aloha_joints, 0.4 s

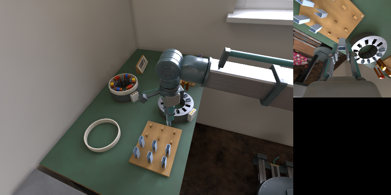R joints -5 97 135 135 0 -97 -33, 771 60 133, 0 0 -100, 61 -79 0, 20. Torso joints 581. Base. Camera 664 434 620, 33 -63 -70, -92 -38 -9
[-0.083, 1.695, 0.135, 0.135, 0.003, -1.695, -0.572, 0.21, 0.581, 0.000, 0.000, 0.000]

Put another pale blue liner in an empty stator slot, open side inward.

[-0.010, 1.699, 0.147, 0.147, -0.001, -1.696, -1.348, 0.15, 0.581, 0.000, 0.000, 0.000]
